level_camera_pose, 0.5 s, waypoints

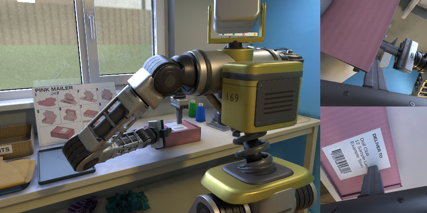R 90 337 1149, 1 100 -1, -36 1 93, 0. L 30 341 1024, 52 13 84, -8 -98 20, 0. Base. Camera 420, 0 22 98, 100 2 0
R522584537501600499464501593000 L508585506552513584492402520000 B500500500

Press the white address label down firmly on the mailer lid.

R512584537500600500464500593000 L507588506552515584492403523000
